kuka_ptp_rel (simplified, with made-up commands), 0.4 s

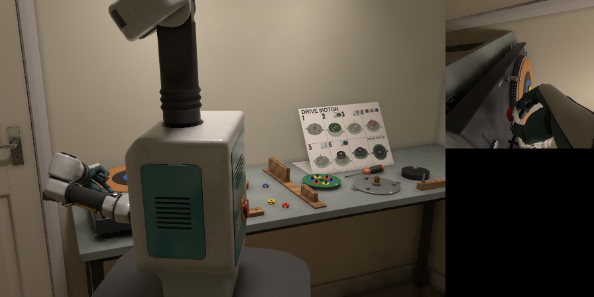R joints 30 30 68 -32 -95 26, 410 -610 136, -59 -39 -71, 51 -86 5, 13, tips 16 33 125, 24 61 126, 6 60 126, -10 42 59, -21 41 54. Torso joints 359. Base. Camera -191 736 716, 16 -94 -29, -99 -17 -1

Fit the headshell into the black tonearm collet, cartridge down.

PTP_REL {A1 -0.07, A2 0.21, A3 0.14, A4 0.21, A5 -0.04, A6 -0.07}
GRIP(0.1)
SET_thumb({thumb_x 0.7, thumb_y 1.5, thumb_z -0.7})
SET_index({index_x -0.2, index_y -1.0, index_z -0.8})
